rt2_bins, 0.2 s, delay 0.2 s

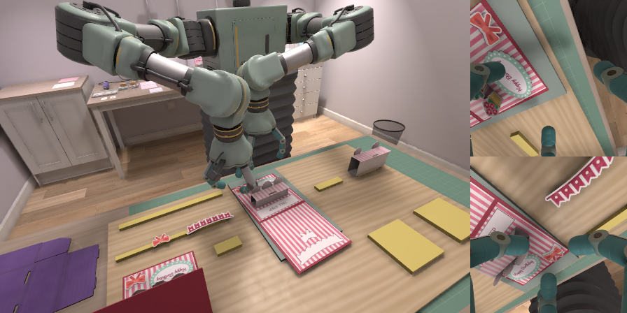R 443 -279 97, -11 8 -99, -97 -21 9, 44, tips 0 -30 136, 26 15 136, -26 15 136. L 349 -142 87, 0 5 -100, -100 1 0, 99, tips 0 59 147, 49 -29 147, -49 -29 148. Base. Camera 850 -472 459, -76 37 -53, 47 88 -6

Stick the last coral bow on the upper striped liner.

0 132 88 122 123 122 115 184 128 129 128 126 127 128 131 127 127 128 128 127 128 129 128 40 128 128 128 128 128 128 128 128 128 128 128 128
